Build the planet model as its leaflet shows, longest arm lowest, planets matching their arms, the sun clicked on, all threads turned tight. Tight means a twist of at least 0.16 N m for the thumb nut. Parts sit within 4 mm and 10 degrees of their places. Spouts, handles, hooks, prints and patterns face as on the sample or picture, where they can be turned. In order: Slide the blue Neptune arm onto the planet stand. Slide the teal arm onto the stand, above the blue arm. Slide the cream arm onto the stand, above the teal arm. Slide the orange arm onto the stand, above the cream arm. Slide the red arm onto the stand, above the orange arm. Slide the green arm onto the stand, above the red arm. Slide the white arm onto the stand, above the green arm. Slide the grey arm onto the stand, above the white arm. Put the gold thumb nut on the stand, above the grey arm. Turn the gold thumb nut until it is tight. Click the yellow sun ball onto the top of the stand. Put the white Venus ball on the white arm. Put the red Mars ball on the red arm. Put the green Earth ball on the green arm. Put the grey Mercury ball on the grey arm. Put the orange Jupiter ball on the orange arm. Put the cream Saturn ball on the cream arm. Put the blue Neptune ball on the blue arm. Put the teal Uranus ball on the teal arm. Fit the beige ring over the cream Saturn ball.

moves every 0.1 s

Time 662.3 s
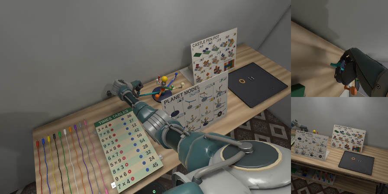C554 R488680391552585495508501600006t518532606i519561607m506545563r490543556l478542551e510617304 E474554

R500498499t500499500i500501500
R500499499t500498500i500502500
R500499499t500497501i500502500
Rt500496501i500503500
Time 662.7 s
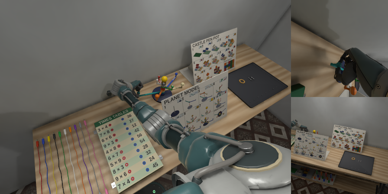C554 R488680391553585495508501600009t518530607i518563608m506545563r490543556l478542551e510617304 E474554

Rt500496500
Rt499498499i499502500m500499504r500499502l500499501
Rm500498507r500498506l501497503
Ri499501500m500498507r500500505l501498505
